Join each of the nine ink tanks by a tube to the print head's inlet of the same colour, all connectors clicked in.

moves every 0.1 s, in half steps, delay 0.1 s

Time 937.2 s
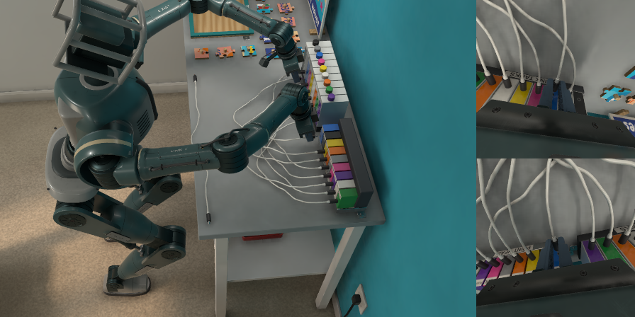C554 R571824505533594504488500599012e507764444 L563826569533594504487500599011e478767601

hold
R508500500 L506500500
R516500499 L511500503
R515502502 L513500502
R513500502 L513500502
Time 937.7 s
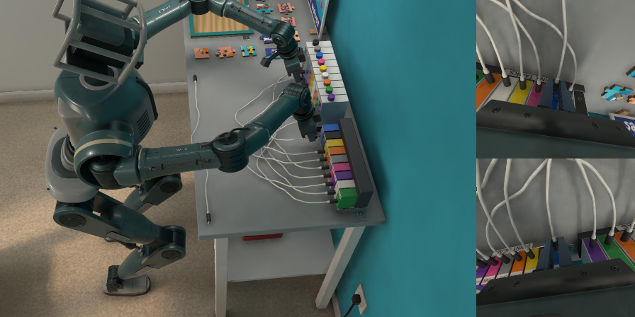C554 R573825505533594504488500599012e507765446 L565826569533594504487500599011e479768599

R515498502499500498500 L513500502499502498500
R521498500501500496500 L518500503501500496500
R527498500501500491500 L522498504502500493500
R535496500503500489500 L527498506501500491500
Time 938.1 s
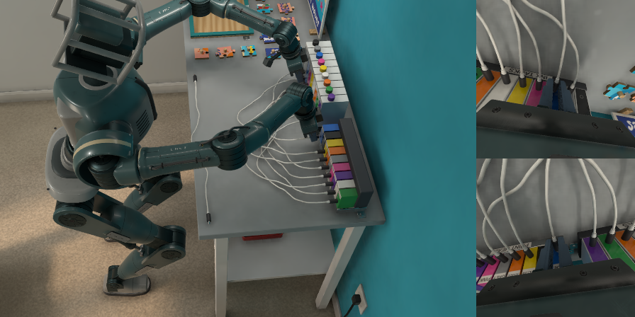C554 R574825505533594504487500599012e507766448 L566826569533594505488500599011e480768598

R537494499503500489500 L531496507501500489500
R543492497502502487500 L536496508500500487500
R543492497502502485500 L536496508
R541494498 L536496508500498487500
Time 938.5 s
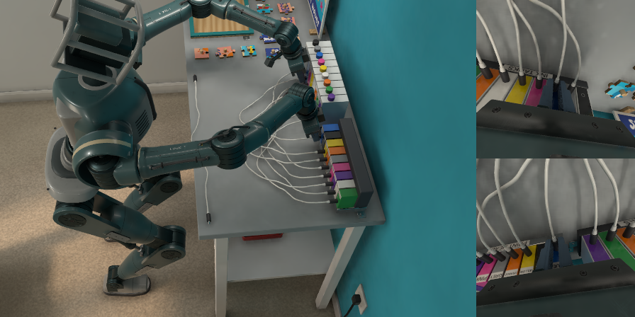C554 R576825506534594504487500599012e507767449 L567826569534594504488500599011e481769597

L536496508502498487500
R537496497 L534496508
R527496498502500493500 L523496506501500491500
R514498498501500498500 L511498503499500496500
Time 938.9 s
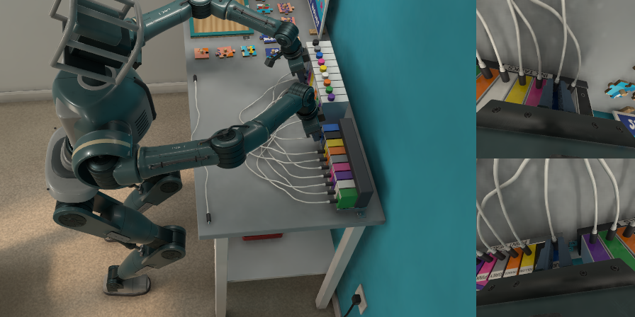C554 R576825506534594504487500599012e507767449 L568826569534594504488500599011e481769597

R503498497502502499500 L502498501500500500500
R497500497500502500500 L496500499501500502500
R495500497 L496500499
L496500499
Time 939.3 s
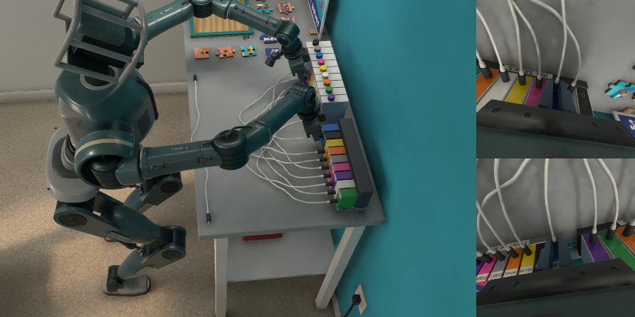C554 R576825506533594504488500599012e508766448 L568826569533594504488500599011e480769598

hold
hold
R498500499499500502510 L496500499499500502510
L498500499
R499500498 L500498500500500500500
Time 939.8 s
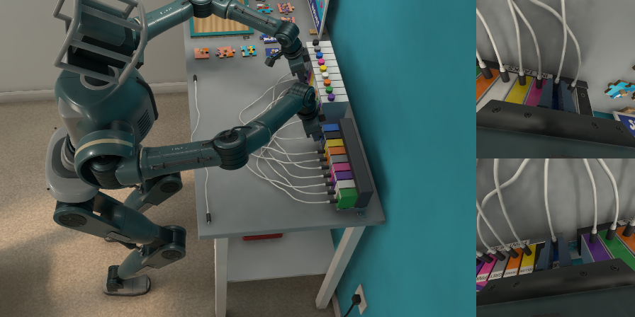C554 R576825506533594504488500599012e507766448 L567826569532595504488500599021e480769597

R498496499 L500498500
R486482496500502500500 L490484501e494482506
R469464488500506500500 L475468499500496500500
R444448469500520500500 L447454497500480500500
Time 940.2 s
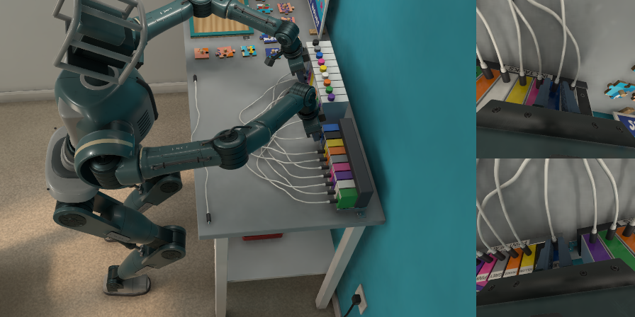C554 R574823505533594504489500599019e507763445 L566824569532595504488500599021e479766599

R430462450500536500500 L429460499500464500500
R419482433498546501500e484448427 L414478505500454500500
R413496422499550502500e480454429 L402494507500450500500
R412502418501550502500 L398502508500448500500
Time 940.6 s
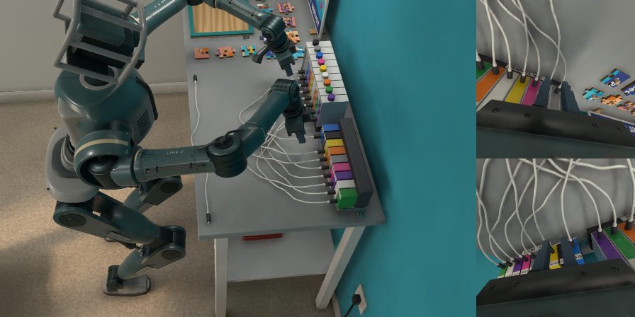C554 R559816494534594495516500599022e504753430 L549817570531594513461500592021e470761608

R410504417500550500500 L397502506500448500500
R410504417498552501500 L395502507501448502500e463488528
R410502419499552502500 L395502507501450502500e465488523
R410502419499550502500 L397502506500450500500e465494523
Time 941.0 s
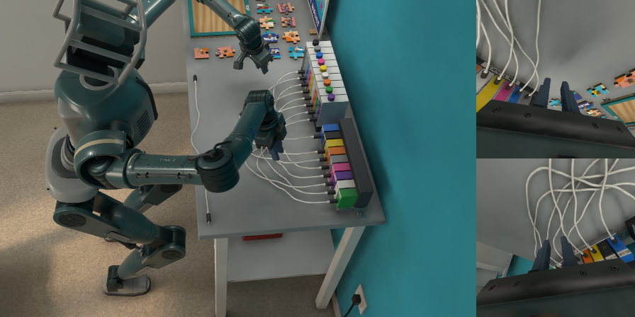C554 R539816476530594483551500586022e498747415 L527817571524594524429500571021e462758614

R408504417499550502500 L395502505498448501500e465498523
R408502419500550500500 L395504505499448502500e469498520
R411502421500552500500 L395504505501448502500
R411504421499552502500 L395502505501448502500
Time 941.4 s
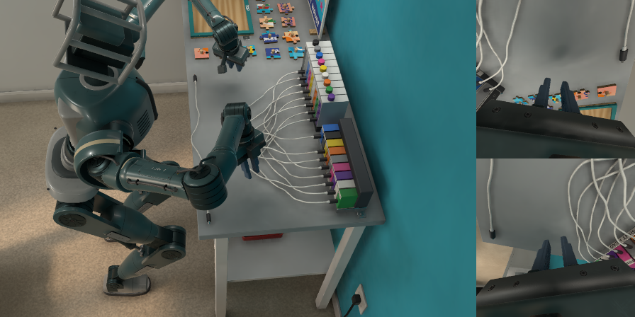C554 R520816459522594474579499562022e491745401 L504818573514594531408501540021e454758619

R409504421499550502500e455502436 L395502505501450502500
R410504423499548502500e452506437 L399506504501452502500
R418508429498546501500e452516439 L407510503501454502500
R438518448498538501500e466520456 L432520502500462500500
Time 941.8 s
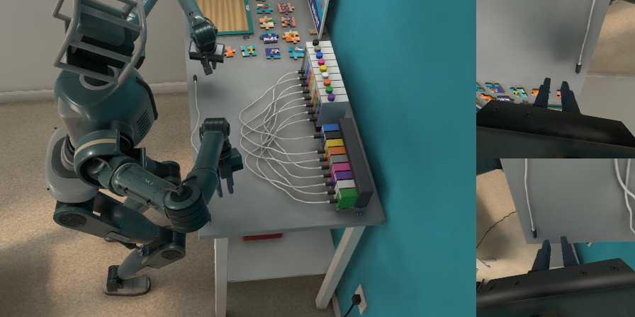C554 R500817442511594468596499530022e480747387 L482818574502594535400501504021e447760623

R463526469499526502500e484518476 L461528502500474500500
R483526486499514502500e499512490 L484526501499486502500
R494522495500506500500e504508499 L494518500499494502500
L498510501
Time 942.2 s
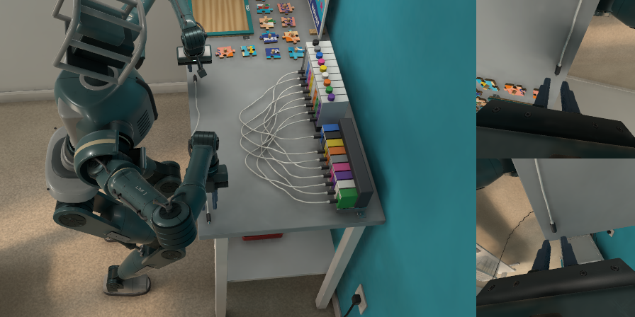C554 R493822436505594466599500513022e479750384 L474823574496594534401500487021e446762624

L500504500
R500500500
hold
hold
R498520501501502502500 L498518499
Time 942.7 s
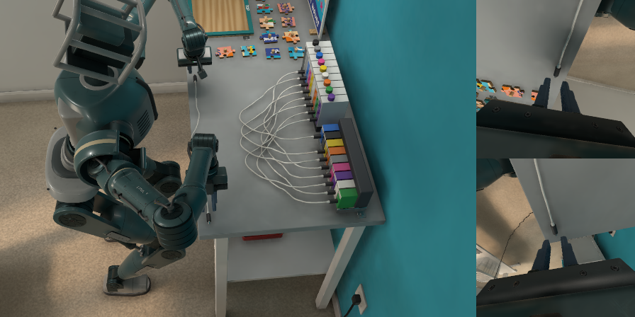C554 R493823436505594466599500513022e479751384 L474824574496594534401500487021e446762624

R496540501 L498538499
R496546501500502500500 L498546501
R498542501500502500500 L498544501
R498532501e513528500 L500532500
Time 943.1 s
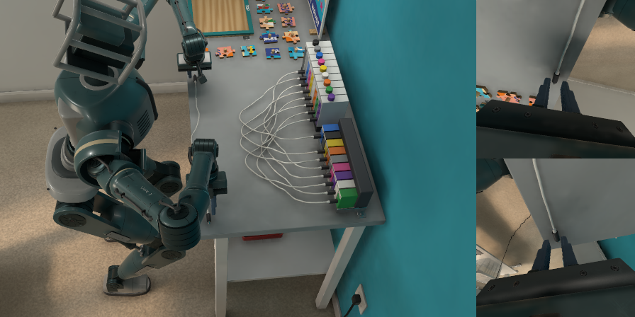C554 R493831437504594466599500511022e482754386 L474832574496594534401500487021e448766624

R500522500e507528496 L500520500
R500510500 L500508500
hold
hold
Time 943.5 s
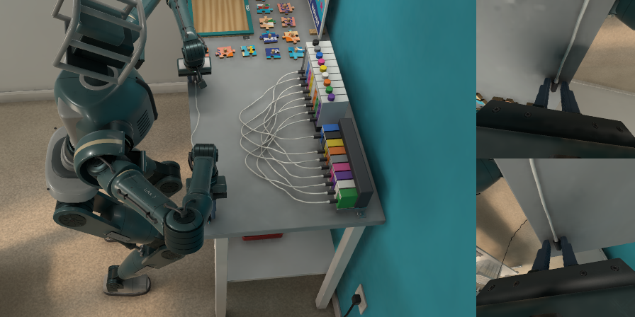C554 R492835436504594466599500511021e483758385 L474835574496594534401500487021e448767623

hold
hold
R500504500500500500479 L500504500500500500479
hold
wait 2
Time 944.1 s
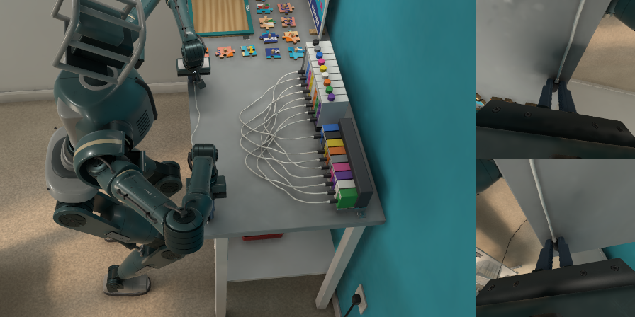C554 R492835437504594466599500511012e483758385 L473835574496594534401500487012e448767623

hold
hold
R504492501501496502500 L507492502500502500500
R511470507501492502500 L513474502500508500500
R527444521500480500500 L528452504500520500500e495472497
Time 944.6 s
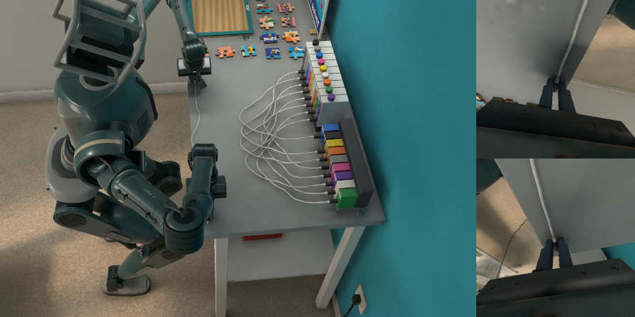C554 R493833437504594466599501513012e483757385 L475834574496594534401500488011e448766623

R548428540499462498500 L550434508500536500500
R568440557499450498500 L574442511500548500500
R583466573500446500500 L594464513500554500500
R594488580500444500500e545488564 L607484515502556499500
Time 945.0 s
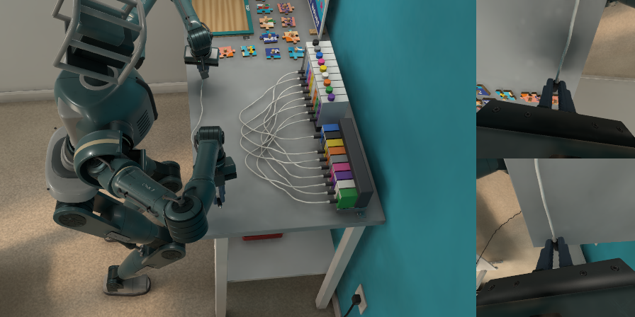C554 R505820447514594469591500541012e488750394 L487822576505594534401500517011e448761622

R597498583500444500500e543492566 L609494515502556499500
R597502585502444499500e539500565 L609498515499558498500
R595502586502444499500 L609500515499558498500
R595502584501444498500 L610500512499556498500e525498486
